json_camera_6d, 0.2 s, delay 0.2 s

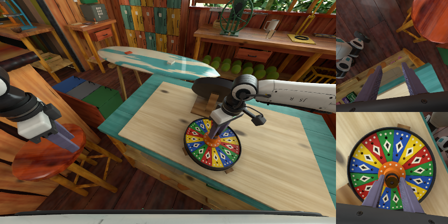R 219 100 520, -1 66 75, -90 32 -29, 38. L -348 110 403, 0 66 75, -70 -54 47, 50. Base. Head 0 49. Camera 558, 0 -66 -75
{"right": {"position": [0.219, 0.100, 0.520], "rotation": [0.435, 0.679, -0.592, -0.900, 0.323, -0.291], "gripper": 0.038}, "left": {"position": [-0.348, 0.110, 0.403], "rotation": [-0.719, 0.523, -0.458, -0.696, -0.540, 0.474], "gripper": 0.050}, "base": [0.000, 0.000, 0.000], "head": [0.002, 0.851]}

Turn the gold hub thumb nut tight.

{"right": {"position": [0.219, 0.100, 0.520], "rotation": [0.436, 0.676, -0.594, -0.900, 0.327, -0.288], "gripper": 0.000}, "left": {"position": [-0.348, 0.110, 0.403], "rotation": [-0.718, 0.523, -0.458, -0.696, -0.540, 0.474], "gripper": 0.050}, "base": [0.000, 0.000, 0.000], "head": [0.002, 0.851]}
